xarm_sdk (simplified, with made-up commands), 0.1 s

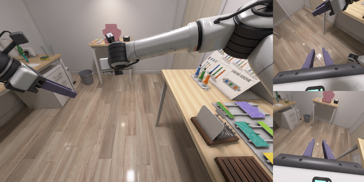R 669 -11 1023, 82 7 -57, 9 -100 0, 34. L 519 181 1016, 39 -42 -82, -74 -67 -1, 34. Base. Head -12 38. Camera 153 -18 1269, 77 -16 -61, -21 -98 0
right.set_servo_cartesian([669.3, -11.2, 1022.7, 179.8, -55.2, 5.3])
right.set_gripper_position(227)
left.set_servo_cartesian([518.5, 180.8, 1016.0, -179.5, -35.3, -47.8])
left.set_gripper_position(223)
base.move(0.0, 0.0, 0.0)
head.move(-11.9, 38.0)

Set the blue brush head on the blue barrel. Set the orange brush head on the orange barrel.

right.set_servo_cartesian([670.1, -10.7, 1021.6, 179.7, -55.0, 5.4])
left.set_servo_cartesian([519.3, 181.2, 1015.3, -179.6, -35.2, -47.8])
base.move(-46.6, -0.1, -0.2)
